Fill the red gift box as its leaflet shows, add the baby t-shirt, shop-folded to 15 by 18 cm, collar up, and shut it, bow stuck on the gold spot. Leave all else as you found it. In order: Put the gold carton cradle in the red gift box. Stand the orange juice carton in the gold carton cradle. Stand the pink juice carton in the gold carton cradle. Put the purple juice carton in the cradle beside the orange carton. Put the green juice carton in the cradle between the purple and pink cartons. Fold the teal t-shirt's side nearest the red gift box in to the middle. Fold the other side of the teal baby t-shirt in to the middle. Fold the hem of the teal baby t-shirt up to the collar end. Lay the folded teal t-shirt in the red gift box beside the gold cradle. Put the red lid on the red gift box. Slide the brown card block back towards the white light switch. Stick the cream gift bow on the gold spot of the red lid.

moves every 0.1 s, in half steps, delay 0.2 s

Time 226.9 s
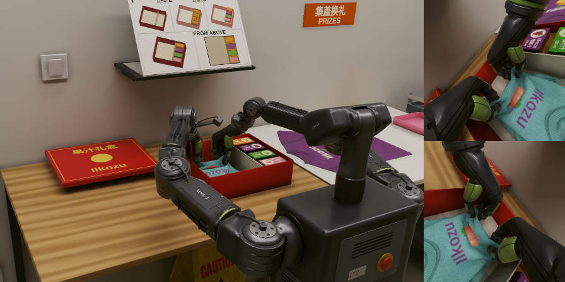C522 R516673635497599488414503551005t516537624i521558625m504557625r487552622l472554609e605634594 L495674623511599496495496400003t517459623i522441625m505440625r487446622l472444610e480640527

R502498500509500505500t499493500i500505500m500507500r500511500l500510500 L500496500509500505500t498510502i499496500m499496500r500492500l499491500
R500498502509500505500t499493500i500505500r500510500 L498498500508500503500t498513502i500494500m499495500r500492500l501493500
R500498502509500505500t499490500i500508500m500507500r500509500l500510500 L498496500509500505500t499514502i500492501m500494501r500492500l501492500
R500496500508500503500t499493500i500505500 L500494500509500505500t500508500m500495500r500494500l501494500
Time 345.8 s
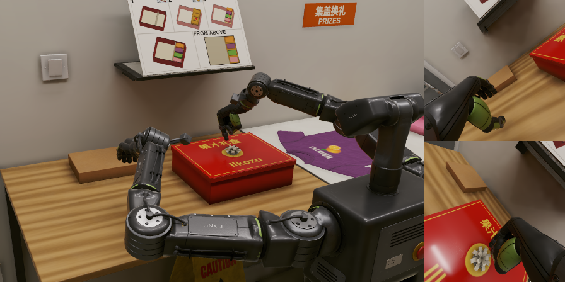C522 R520648627500600500423500564000t521544580i517547624m506544574r490540566l478538560e609617589 L452654571483593533543537418058t514489624i521416625m504417626r488416621l472413610e473638461

R549458477500502500500i500501500e549466507 L517470475t500509500i500491500m500491500r500491500l500492497
R556468478500504502500i500502501e556472512 L515474478498500498500t500504500i500496500m500496500r500496500l500497499
R562480481502506502500e565482515 L513478478496500499500t500507500i500494500m500494500r500494500l500496498
R567488485502508502500e571488514 L513484480496500499500t500505500i500496500m500496500r500496500l500497499
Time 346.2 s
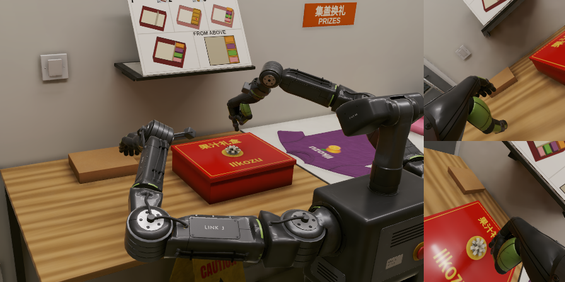C522 R528638623499600500424499565000t521544580i518546624m506544574r490540566l478538560e618611590 L455647566483593533543537418075t515498624i521408626m504408626r488408622l473406607e474637458

R568492484502508502500e570490512 L515488480496500499500i500496500m500496500r500496500l500497499
R570494484502508502500e570492508 L513488480496500499500t500503500i500497500m500496500r500497500l500497499
R570494484502508502500e569494504 L513486480495500497500i500498500
R568494484503508504500e567494503 L513486478494500497500t500503500i500498500m500497500r500497500l500498499
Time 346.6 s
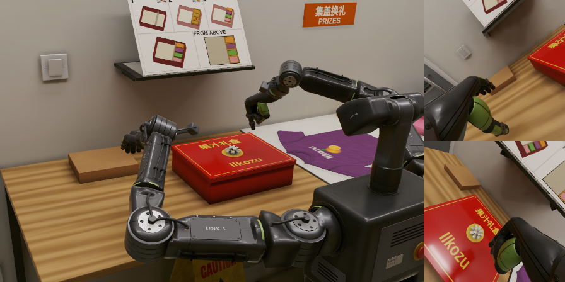C522 R544635619497600503428496569000t521544580i518548625m506544574r490540566l478538560e637607594 L458644561484594530544534417087t515504624i521402625m504403626r488402622l472402606e474636456

R568492484503508504500 L513486478494500499500
R570492484502508502500 L513486480496500499500t500502500i500498500m500498500r500497500l500498499
R570494484502508502500 L513488480495500497500i500498500
R568494484502508502500 L513488480495500497500t500502500i500497500m500497500r500497500l500498499
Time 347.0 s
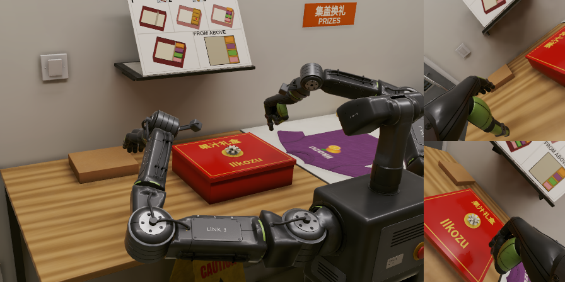C522 R556634616495600505432493573000t521544580i518548625m506544574r490540566l478538560e649606594 L460642557486595526544530416092t515507624i521400625m504400626r488399622l472400605e474635455

R568492484502508502500 L513486480496500499500r500498500
R568492484502508502500 L513486480496498499500t500502500i500498500m500497500r500498500l500498499
R568492484502508502500 L513486480494498497500
R569494486502508502500e560506482 L513486480t500502499i500498499m500498499r500498500l500498499
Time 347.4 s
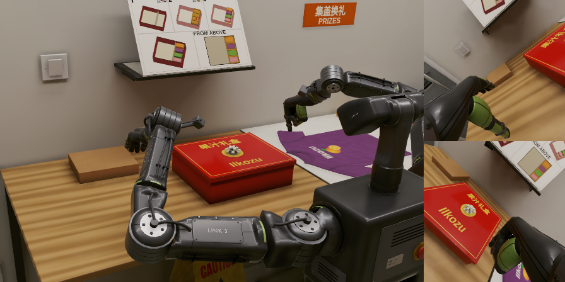C522 R571633613494600508437490577000t521544580i518548625m506544574r490540566l478538560e662608593 L462640553487596523545526415096t515509624i521397625m504397626r488396622l472398604e475635453

R568494484502508502500 L513486480496500499500r500498500
R567494485502508502500 L513488478496500499500t500502500i500498500m500498500r500498500
R555494486502506502500 L512490482496500499500
R539494491500504502500 L509492489
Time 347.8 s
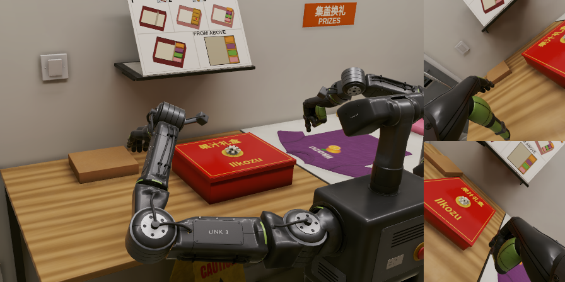C522 R587632610492599510442487581000t521544580i518548625m506544574r490540566l478538560e678610589 L465637548489598519546522414096t515511623i521395624m504395625r487394622l472396603e475634452

R520496495 L503494495498500498500l500499500
R506498499500502500500
hold
hold
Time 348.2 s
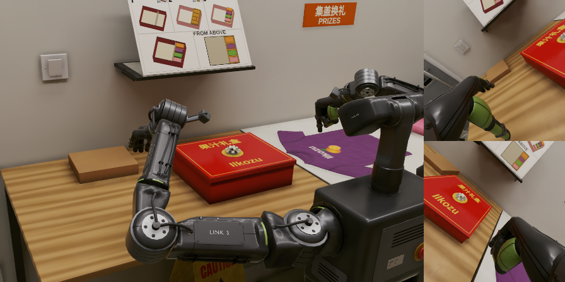C522 R592632608491599511444486582000t521544580i518548625m506544574r490540566l478538560e683612587 L466636547490598518547520414096t515512623i521396625m504394626r487393622l472396603e475634452

R502500500
hold
hold
R502502500
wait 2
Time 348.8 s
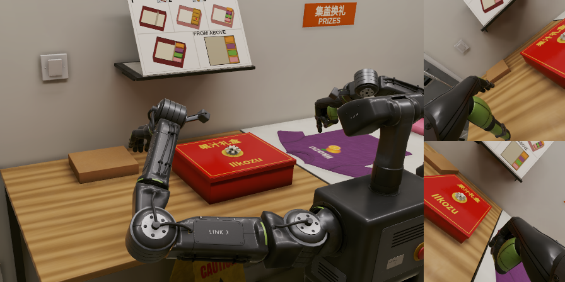C522 R592632608492599511444486582000t521544580i518548625m506544574r490540566l478538560e683612587 L466636547490598518547520414096t515512623i521396625m504394626r487393622l472397603e475634452

hold
Rt500500502i499503501m500499501
Rt499498518i499517504m500500512r500499505l500500501
Rt496481538i500532504m499511532r499502526l501497514
Rt495458541i501549500m498542547r498529551l498511539
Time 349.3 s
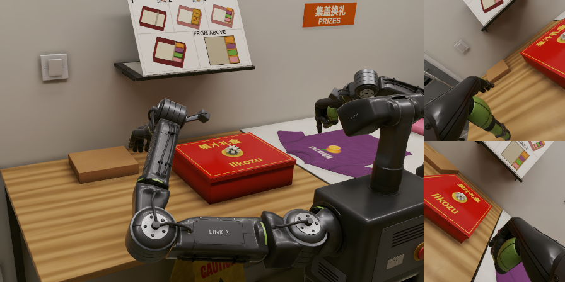C522 R592632609492599511444486582000t521544585i517553626m506543577r490539567l478538560e683612587 L466636547490598518547520414096t515512623i521396625m504394626r487393622l472397603e475634452

Rt495448525i504538498m498555539r498557549l493542547
Rt498463507i502525496m499545518r499558528l493563529
Rt499481498i503513497m500523502r499541505l496554505
Rt500493498m500513499r500518498l500528493
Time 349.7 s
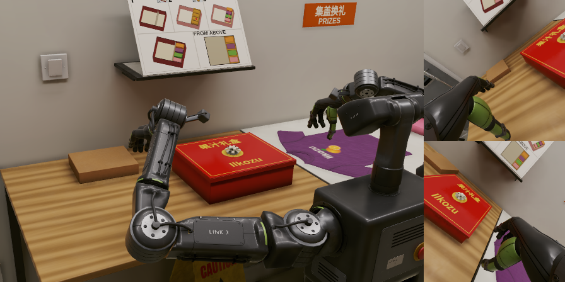C522 R592632609492599511444486582078t516500626i519597627m504587626r488577622l474561607e683612587 L466636547490598518547520414096t515512623i521396625m504394626r487393622l472397603e475634452

Rr500509499l500511495
hold
hold
hold
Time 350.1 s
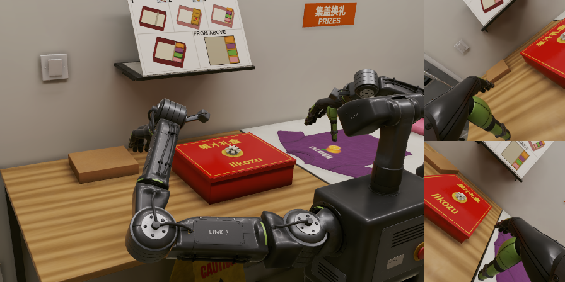C522 R592632609492599511444486582096t515488623i521606624m504606626r488607622l472602603e683612587 L466636547490598518547520414096t515512623i521396625m504394626r487393622l472397603e475634452

hold
hold
Rl500501499
hold
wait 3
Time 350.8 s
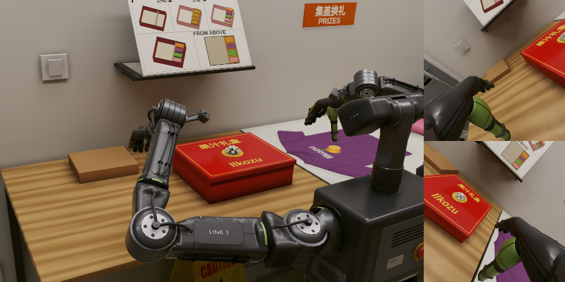C522 R592632608492599511444486582096t515488623i521606624m504606626r488607622l472601604e683612587 L466636547490598518547520414096t515512623i521396625m504394626r487393622l472397603e475634452

hold
hold
hold
hold
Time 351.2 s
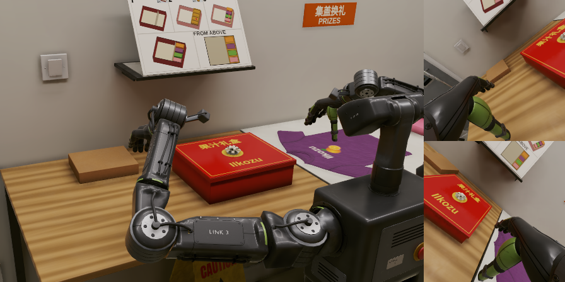C522 R592632608492599511444486582096t515488623i521606624m504606626r488607622l472601604e683612587 L466636547490598518547520414096t515512623i521396625m504394626r487393622l472397603e475634452

hold
hold
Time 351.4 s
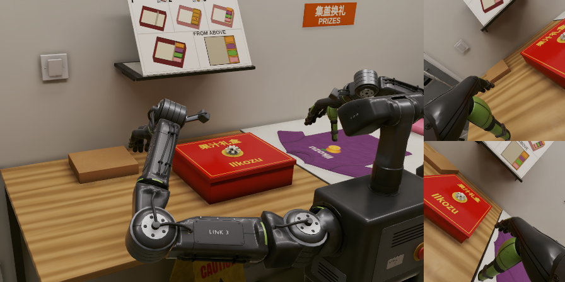C522 R592632609492599511444486582096t515488623i521606624m504606626r488607622l472601604e683612587 L466636547490598518547520414096t515512623i521396625m504394626r487393622l472397603e475634452

hold
hold
hold
hold
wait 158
done
